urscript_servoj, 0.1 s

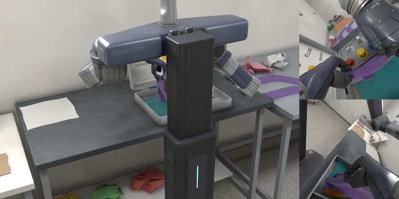R joints 83 44 -87 123 81 -92 -51, 305 -163 120, 0 0 -100, 5 100 0, 0, tips 16 37 125, 24 48 125, 8 49 127, -10 43 56, -22 42 51. L joints -5 66 -65 63 77 -68 -35, 465 -174 129, 0 0 -100, 5 100 0, 0, tips 15 -45 122, 23 -56 125, 6 -58 123, -11 -43 56, -22 -42 51. Torso joints 636. Base. Camera -1145 629 924, 81 -38 -45, -44 -90 -3
servoj([1.4524, 0.7732, -1.5157, 2.1387, 1.4109, -1.6122, -0.8846]) # right
rq_move(255) # right
set_thumb([0.016, 0.037, 0.125]) # right
set_index([0.024, 0.048, 0.125]) # right
set_middle([0.008, 0.049, 0.127]) # right
set_ring([-0.010, 0.043, 0.056]) # right
set_little([-0.022, 0.042, 0.051]) # right
servoj([-0.0928, 1.1530, -1.1276, 1.1006, 1.3516, -1.1941, -0.6131]) # left
rq_move(255) # left
set_thumb([0.015, -0.045, 0.122]) # left
set_index([0.023, -0.056, 0.125]) # left
set_middle([0.006, -0.058, 0.123]) # left
set_ring([-0.011, -0.043, 0.056]) # left
set_little([-0.022, -0.042, 0.051]) # left
set_torso([0.636])
set_base([0.000, 0.000, 0.0000])

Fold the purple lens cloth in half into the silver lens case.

servoj([1.4767, 0.7647, -1.5411, 2.1211, 1.4045, -1.6102, -0.9365]) # right
rq_move(254) # right
set_thumb([0.017, 0.060, 0.116]) # right
set_index([0.021, 0.038, 0.120]) # right
set_middle([0.005, 0.038, 0.120]) # right
set_ring([-0.011, 0.043, 0.056]) # right
servoj([-0.0908, 1.1371, -1.1361, 1.1050, 1.3305, -1.1734, -0.6032]) # left
rq_move(254) # left
set_thumb([0.017, -0.055, 0.118]) # left
set_index([0.022, -0.048, 0.122]) # left
set_middle([0.006, -0.055, 0.122]) # left
set_little([-0.021, -0.041, 0.051]) # left
set_base([0.000, 0.000, -0.0005])
